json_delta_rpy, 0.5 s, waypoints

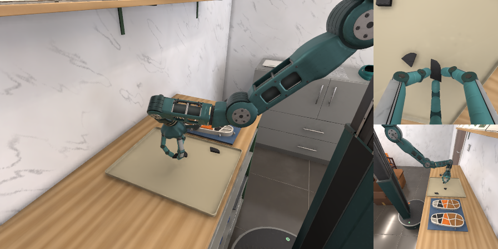R 528 -92 65, -8 5 -100, 42 91 1, 24, tips 0 -21 152, 19 11 152, -16 9 152. Base. Camera 416 602 622, 9 -85 -51, -99 -11 1

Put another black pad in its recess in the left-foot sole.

{"arm": {"position": {"x": -72.7, "y": -102.4, "z": 33.5}, "rotation": {"roll": 2.9, "pitch": 1.6, "yaw": 4.0}, "grip": 0.06, "thumb": {"thumb_x": 0.0, "thumb_y": 7.1, "thumb_z": -3.1}, "index": {"index_x": -9.1, "index_y": -7.0, "index_z": -4.1}, "middle": {"middle_x": 7.0, "middle_y": -4.0, "middle_z": -3.0}}, "base": {"forward": 0.2, "left": 0.0, "turn_left": 0.0}}
